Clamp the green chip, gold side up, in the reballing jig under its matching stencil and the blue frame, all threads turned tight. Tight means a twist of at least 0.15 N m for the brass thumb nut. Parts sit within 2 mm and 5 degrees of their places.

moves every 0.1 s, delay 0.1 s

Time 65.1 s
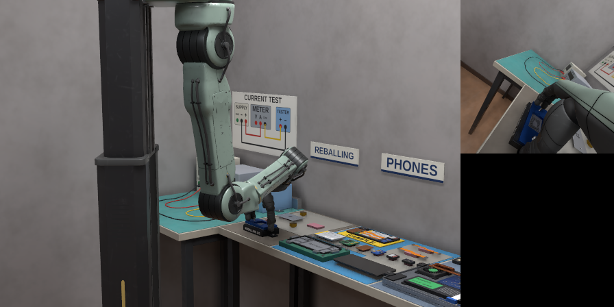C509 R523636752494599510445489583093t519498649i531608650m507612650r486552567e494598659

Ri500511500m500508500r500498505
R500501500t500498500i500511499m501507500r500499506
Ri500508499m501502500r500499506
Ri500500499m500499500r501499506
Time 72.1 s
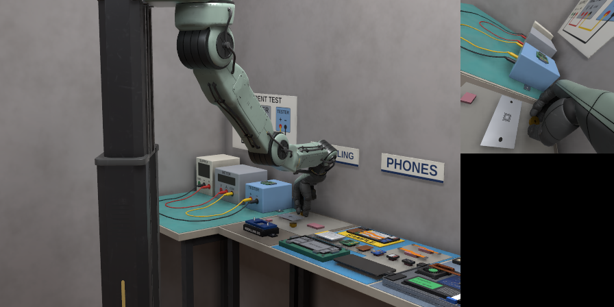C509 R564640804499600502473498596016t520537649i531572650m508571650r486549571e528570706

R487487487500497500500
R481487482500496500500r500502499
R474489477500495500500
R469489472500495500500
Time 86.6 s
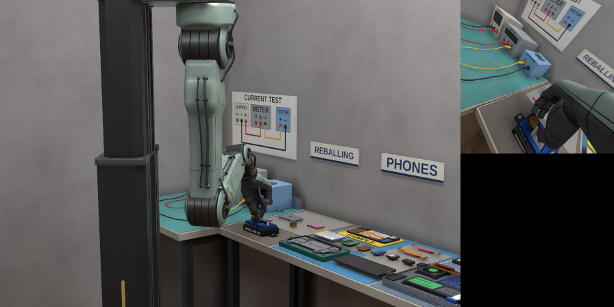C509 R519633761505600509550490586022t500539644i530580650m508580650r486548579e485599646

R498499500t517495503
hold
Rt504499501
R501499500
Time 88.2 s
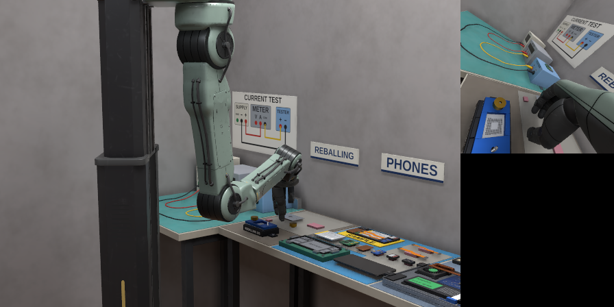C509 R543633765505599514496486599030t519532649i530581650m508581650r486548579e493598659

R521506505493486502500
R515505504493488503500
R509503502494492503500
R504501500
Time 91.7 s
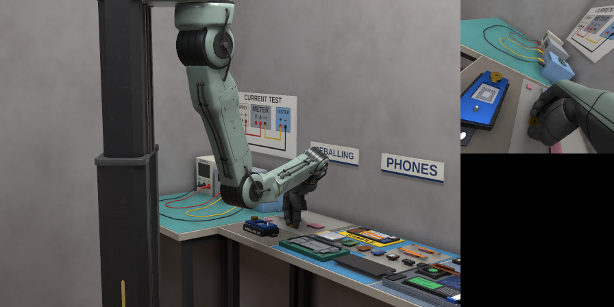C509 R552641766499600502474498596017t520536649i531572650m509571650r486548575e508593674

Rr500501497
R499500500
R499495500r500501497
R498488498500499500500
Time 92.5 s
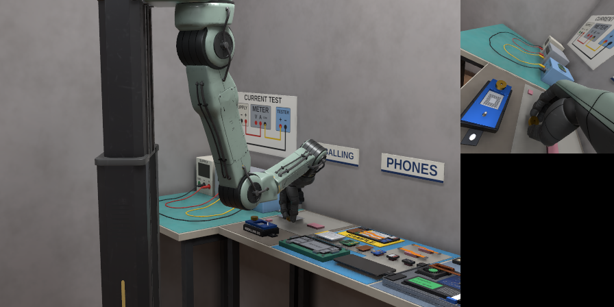C509 R548634763499600502469498595017t520536649i531572650m509571650r486550568e507593672

R470488474500491500500
R470492474499491501500
R473496477499492501500
R479500482499493501500
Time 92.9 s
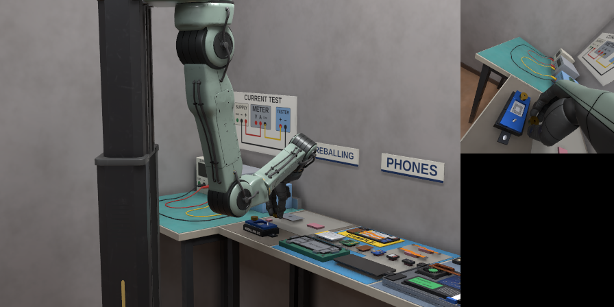C509 R536629752499600503457497590017t520536649i531572650m509571650r486551567e500596665

R486503488499494501500
R492504493500496501500
R495503496
R498501498
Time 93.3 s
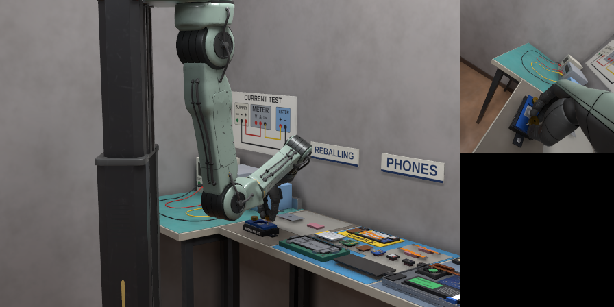C509 R530630747499600502450497587017t520536649i531572650m509571650r486551567e496597660

R499500499499499500500
hold
R500500500500500500500
hold
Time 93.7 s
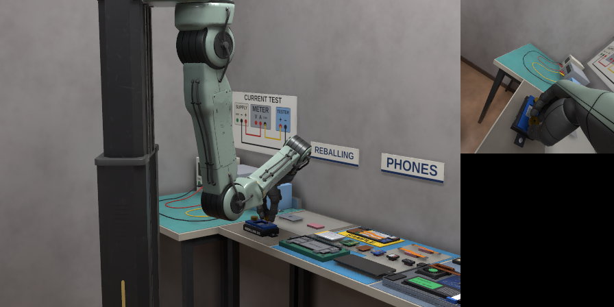C509 R530630747499600502450498586017t520536649i531572650m509571650r486551567e496597660

hold
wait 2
R500502500
R500503500
R500504500
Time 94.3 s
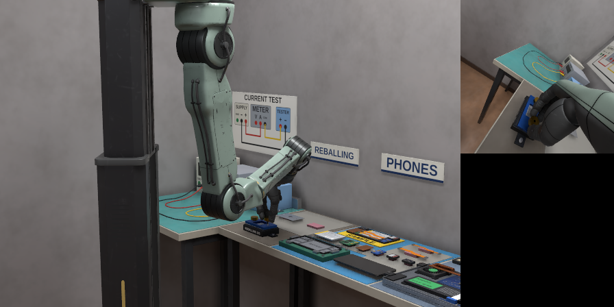C509 R530631747499600502450498586017t520536649i531572650m509571650r486551567e496597660

R500505500
R500505500
R500503500
R500502500
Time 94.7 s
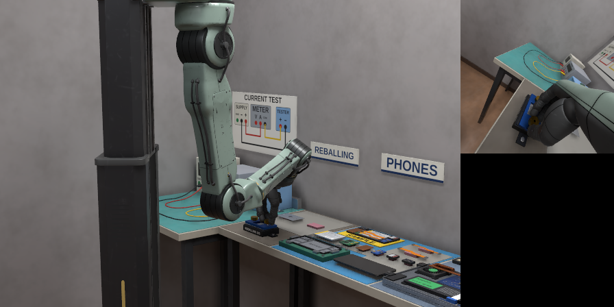C509 R530633747498600502450498586017t520536649i531572650m509571650r486551567e495598660

hold
hold
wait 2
R500500500500517500500
R500500500500534501500
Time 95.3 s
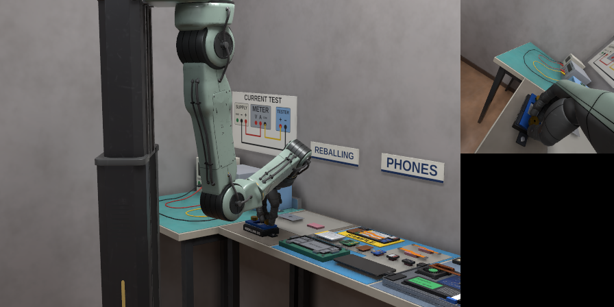C509 R530633747499600502450498586017t520536649i531572650m509571650r486551567e495598660

R499500499500537501500
R499500500500534500500
R499500500500532500500
R500500500500531500500
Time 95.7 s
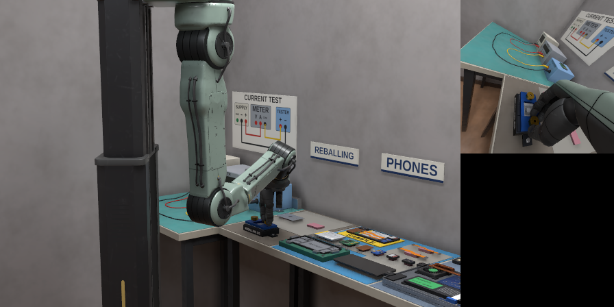C509 R530633747498600502499498600017t519536649i531572650m509571650r486551567e486599649

R500500500500530500500
R499499500500526500500
R499500501500517500500
R500500501500509500500
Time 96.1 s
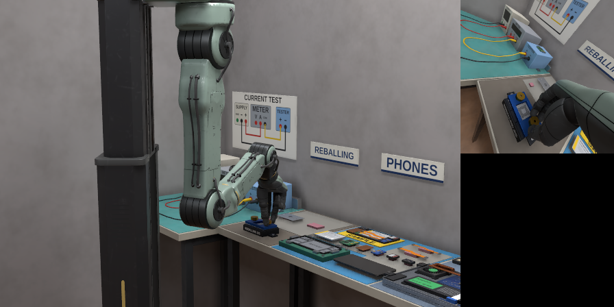C509 R530633747498600502542499591017t519536649i531572650m509572650r486551567e483598643

hold
Rt503511498m499495499
hold
hold
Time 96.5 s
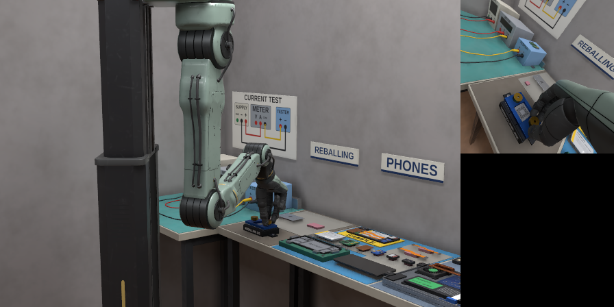C509 R530633747498600502550499587017t518536649i531571650m509571650r486551567e483598643

hold
Rt502509498i500498499m500497498
Rt501503499i500499499m500499499
Rt500499500i500501500m500501500
hold
Ri500501500m500501500
Rt500499500i500501500m500501500
Rt500498500i500503500m500503500
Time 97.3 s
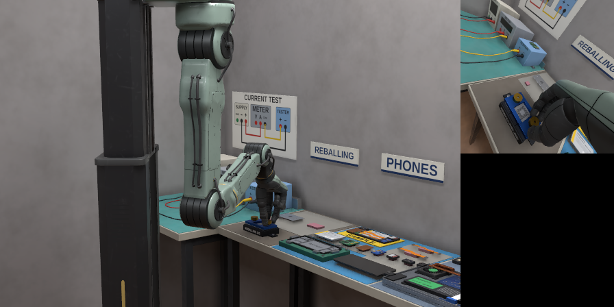C509 R530633747499600502549499587020t518533650i531573650m508573651r486551567e483598643

Rt501495499i500506500m500507500r500499503
Rt501497499i500506500m500507499r500498507
Rt501500499r500497508
Rt500502500r500498507
Rr500500505
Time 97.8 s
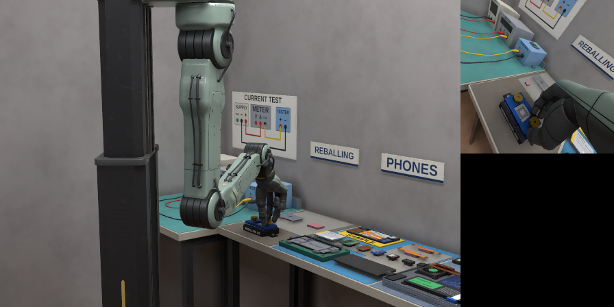C509 R530633747499600502549499587030t519530649i531579650m508580650r486549574e483598643

Rr500500504
Rt500501500
hold
R500500500500501499500
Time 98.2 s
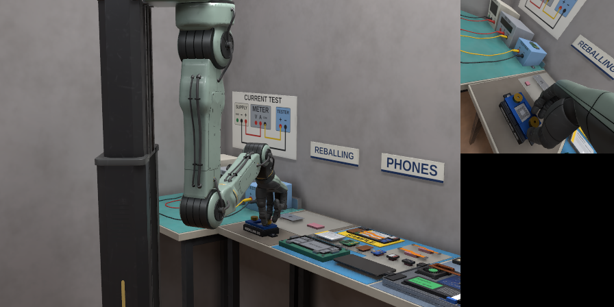C509 R530633747499600502549499587029t519532649i531580650m508580650r486548580e483598643

R498500498503501497500
R496499497506500494500
R496499505505500495500
R496500515m500499500
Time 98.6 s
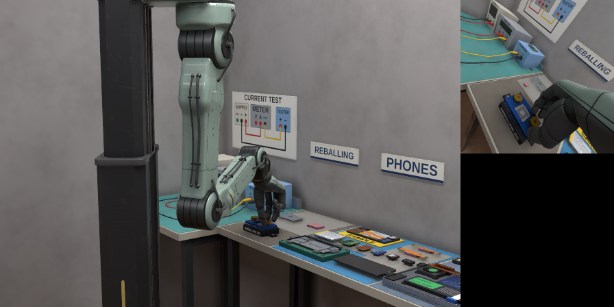C509 R529633747504600507550491586029t519532649i531580650m508580650r486548580e481598638

R500500519
R505500518
R510500513501500500500t500505499
R514500507t498507499
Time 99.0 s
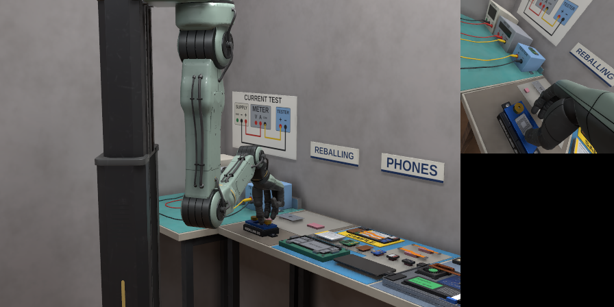C509 R529633754505600508550490586033t522527650i531580650m508580650r486548580e483598643

R516500500t496508498
R517500493t492507498
R513500487t489502499
R506501483t490497500
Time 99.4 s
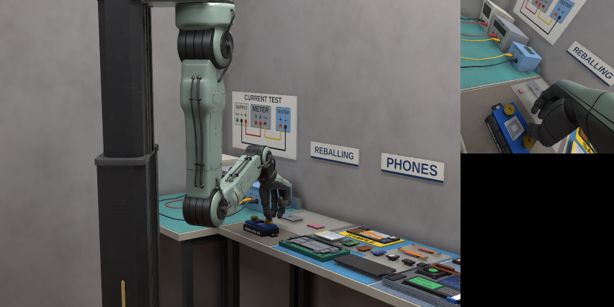C509 R535632754505599509550490586021t522540647i531580650m508580650r486548580e484599646

R497502483t494494501
R491501486t497492502
R487500493t500493502
R485501500t503493502
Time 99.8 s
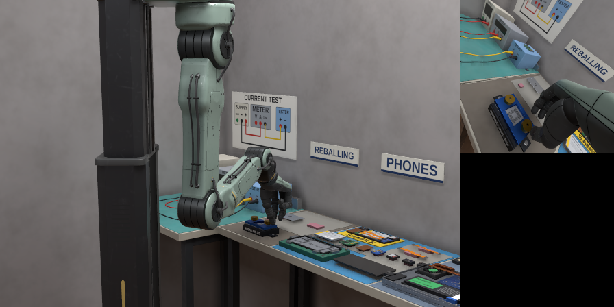C509 R534632748505599509550489586025t513536647i531580650m508579650r486548580e481598641

R486501506t506495502
R489500511t508498501
R496500515t508501500
R503500516t507505500
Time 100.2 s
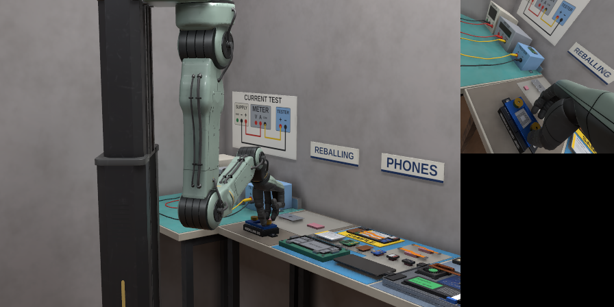C509 R528633751505599509550490586035t516525650i531580650m508579650r486548580e482598640

R509500513t505508499
R514500509t502511499
R516500502t498511498
R516500494t494509498
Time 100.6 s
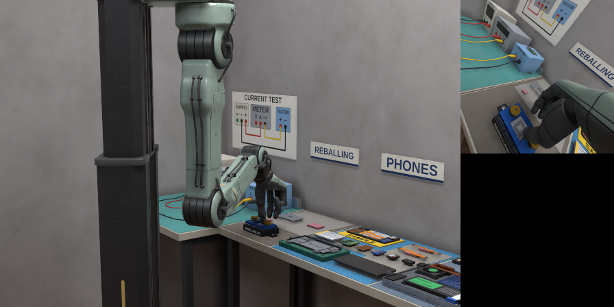C509 R532633756505599509550490586030t528531649i531580650m508579650r486548580e484599645

R512500487t491503499
R506501484t490498500
R498501484t492493501
R491501486t494489502
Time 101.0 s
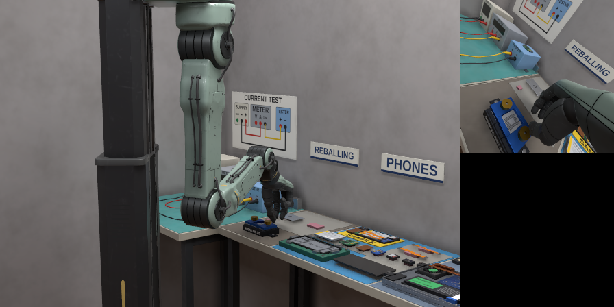C509 R536633751505599509550490586017t519543646i531580650m508579650r486548580e483598644

R484501488t498488503
R480501491t502488503
R484501503t505491502
R492501516t504498500
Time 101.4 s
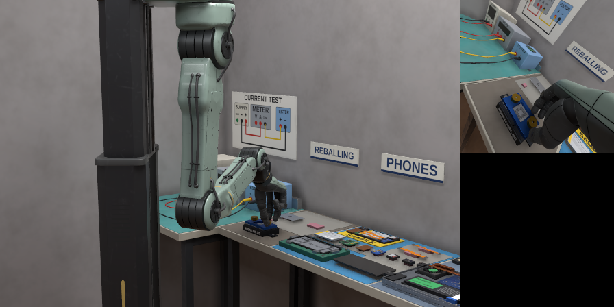C509 R529633747505599509550489586030t516531649i531580650m508579650r486548580e480598637

R499501519t503502500
R505500517
R510500512500500500500t501507499
R515500508t499510498
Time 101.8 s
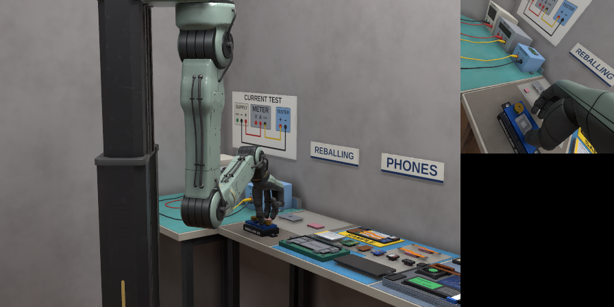C509 R529633754505600509550490586035t522525650i531580650m508579650r486548580e483598643

R517500501t497510498
R517500493t493508498
R512500486t491502499
R505500483t492497501
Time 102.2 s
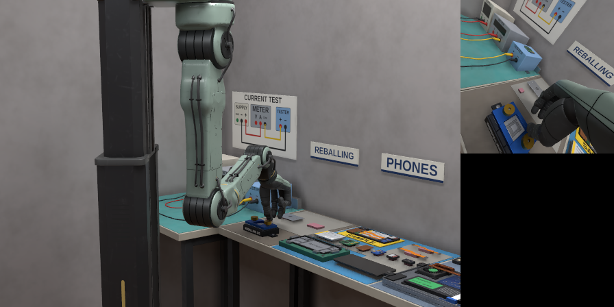C509 R535633754505599509550490586021t522540647i531580650m508579650r486548580e484599646

R497501484t494494502
R491501487t497491502
R487501492t501491502
R485501498t504490502
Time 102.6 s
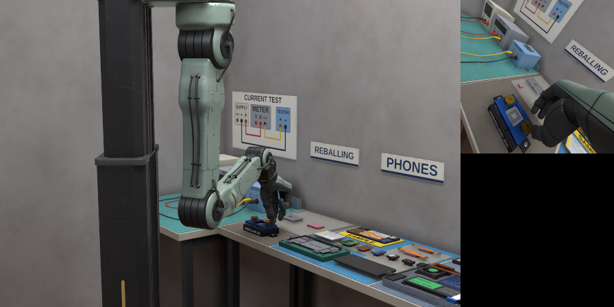C509 R534632748505599509550490586022t513538647i531580650m508579650r486548580e482598641

R485501505t507492502
R488501511t509496501
R496501515t508501501
R503500515t506504500
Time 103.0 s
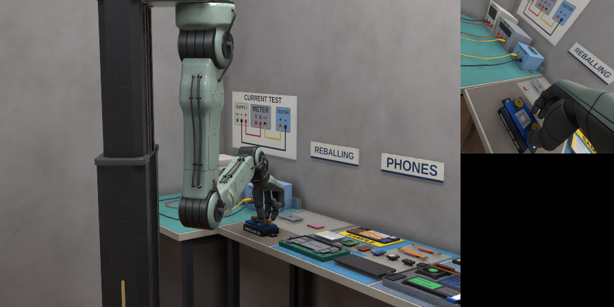C509 R528633751505599509550490586035t518525649i531580650m508579650r486548580e482598640

R509500512t503507499
R514500507t500508499
R516500500t497509499
R516500494t493508499
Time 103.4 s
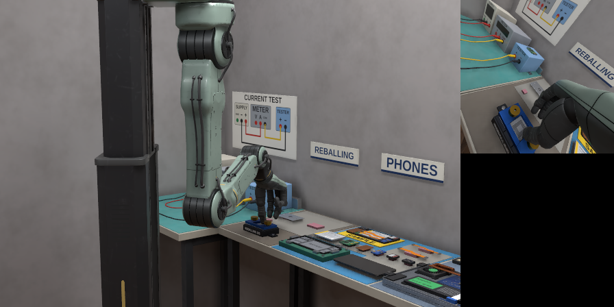C509 R532633756505600509550490586031t528530649i531580650m508579650r486548580e484599645

R512500487
R506501483t489498500
R498501483t491494500
R491501485t492488502
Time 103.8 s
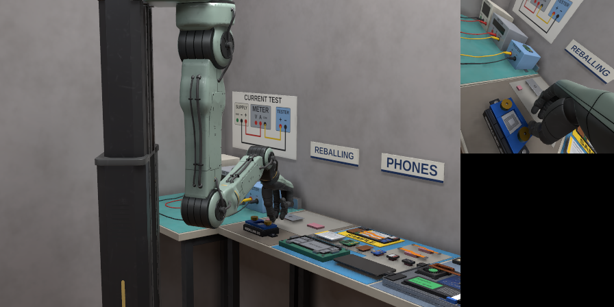C509 R536633751505599509550490586016t521545646i531580650m508579650r486548580e483598644

R484501487t496486502
R480501491t500487502
R484501502t503490502
R492500515t504498501
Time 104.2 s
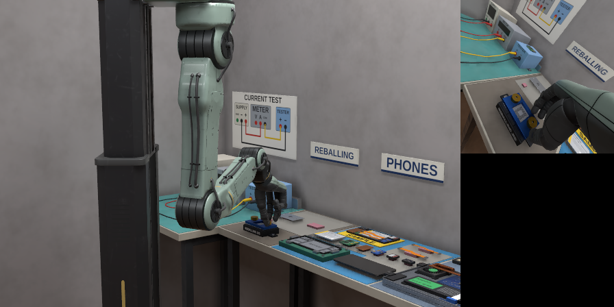C509 R529633747505599509550490586031t514530648i531580650m508579650r486548580e480598637

R500501519t504503500
R505500517t503505500
R510500512t503509499
R514500509t503515498
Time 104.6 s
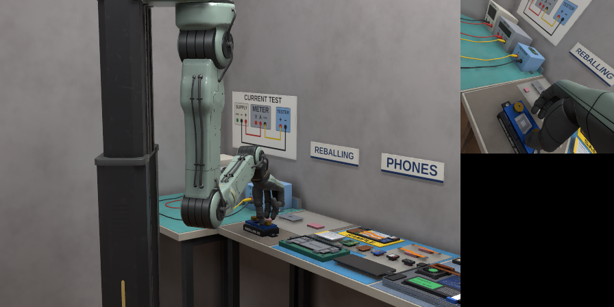C509 R529633753505600508550491586042t518519650i531580650m508579650r486548580e483598643

R517500504t502521497
R518501498t497525496
R516501492t493529496
R512500488t491531495
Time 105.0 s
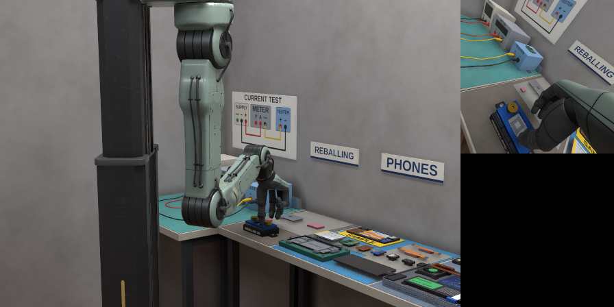C509 R533633753504600508550491586044t533517650i531580650m508579650r486548580e484599645

R507500487t486532494
R502500488t482529494
R498499492t479526494
R495498497t477521494
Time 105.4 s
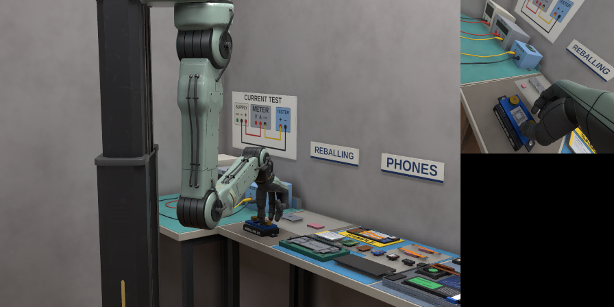C509 R531633748504600509551491586026t537535648i531580650m508579650r486548580e481598640

R496498496t477517494
R499497493t477514494
R503498494t477510494
Rt481505496
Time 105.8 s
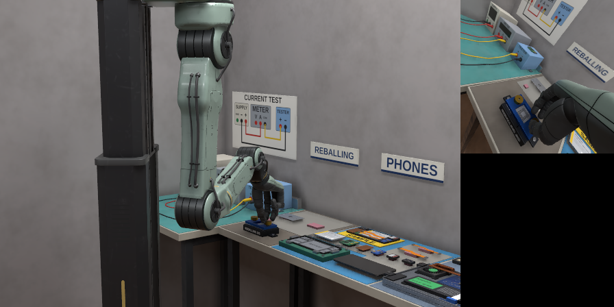C509 R528632746505599509550490586014t517547645i531580650m508579650r486548580e480598637

Rt491499499
Rt509486506
R498499500t514484506
Rt509488504
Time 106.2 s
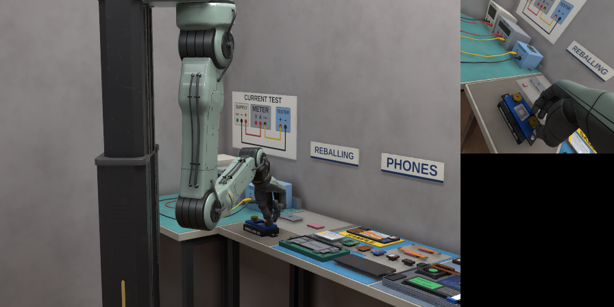C509 R530633746505599509550490586019t509542646i531580650m508579650r486548580e480598637

Rt509492502
R501501500t504496501
Rt503499500
R500501501496496503500
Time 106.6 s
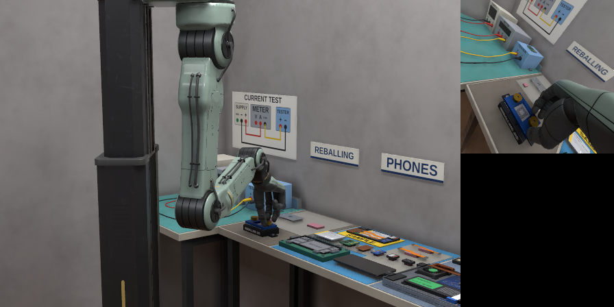C509 R529633746505599509550490586029t520532649i531580650m508579650r486548580e480598637

R500502502493490506500
R501502502495482504500
R501501501498475501500
R500499500500472500500
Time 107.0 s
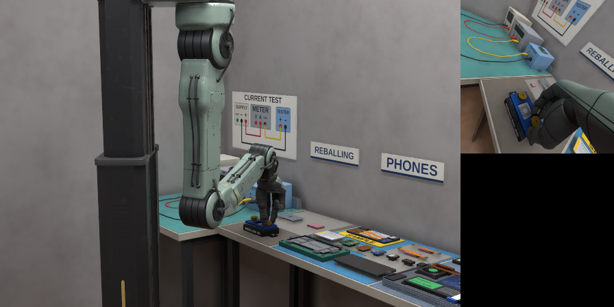C509 R529634747499600502531498595028t520533648i531580650m508579650r486548580e482598643

R500499500500470500500
R501500500500468500500
R501500500500466500500
R500500500500463500500
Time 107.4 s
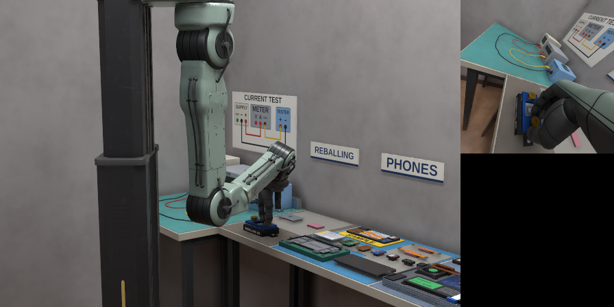C509 R529633746499600502484498599028t520533648i531580650m508579650r486548580e487599650

R500500500500461500500
R501500500500469500500
R500500500500485500500
hold
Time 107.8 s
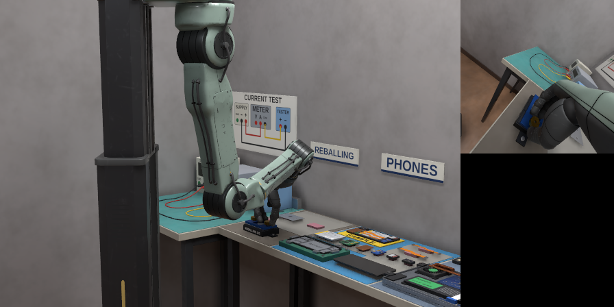C509 R529633747499600502439498579028t520533648i531580650m508579650r486548580e497597661

hold
hold
hold
hold
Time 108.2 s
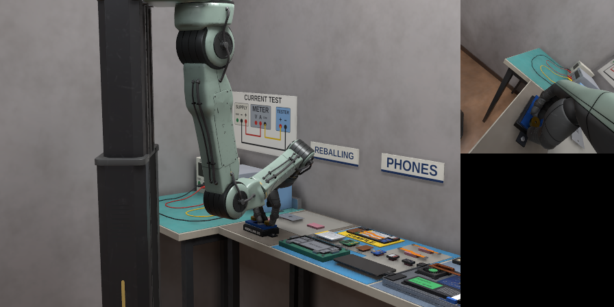C509 R529633746499600502438498579028t520533648i531580650m508579650r486548580e498597662

hold
R500499500
hold
hold
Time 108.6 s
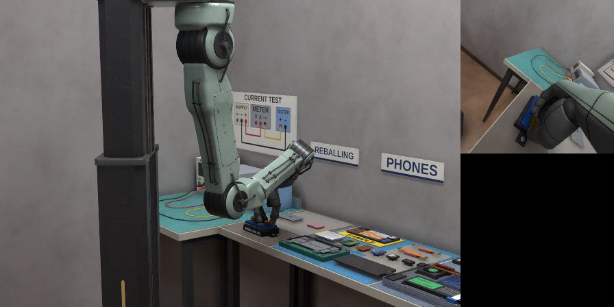C509 R529633747499600502438498579028t520533648i531580650m508579650r486548580e498597662

R501501500
R502501500i500499500m500499500
Rt500503500i500495500m500496500
Rm500496500
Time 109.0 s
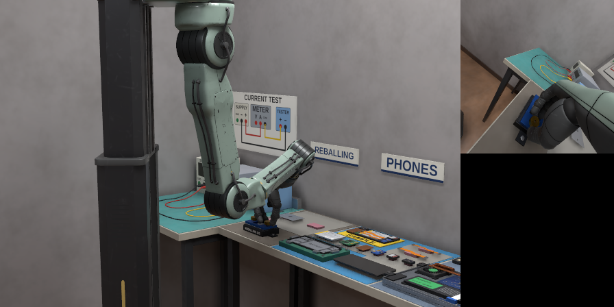C509 R529634747499600502438498579027t520533648i531579650m508579650r486548580e498597662

Rt500503500i500495500m500496500
Rt499503500i500495500m500496500
Rt499498500i500495500m500496500
Ri500500499m500496500
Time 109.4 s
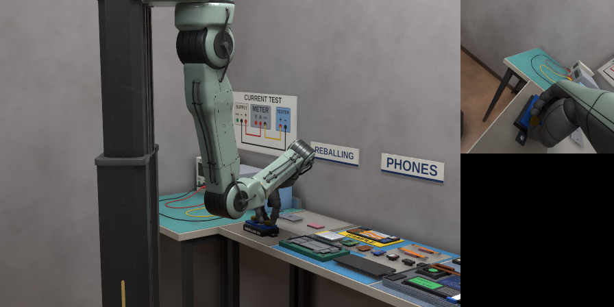C509 R530633747499600502438498579019t520535648i531573650m508573650r486548580e498597662

Rt500501500i500498499m501500500
Rt501511498i499494498m500496498r500500498
Rt502521494i498488497m499492496r500500496
Rt502520494m499491496
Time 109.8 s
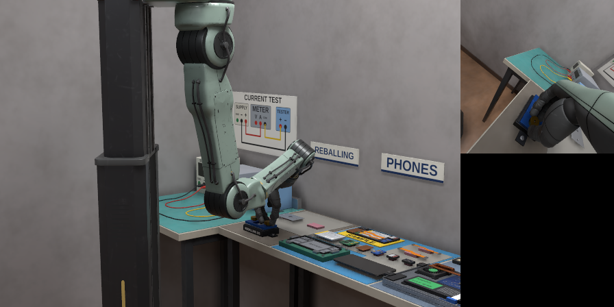C509 R529634747499600502438498579017t519536648i531572650m508572649r486548578e498597662

Rt502518495r500500496
Rr500500497
Rr500500497
Rr500501497
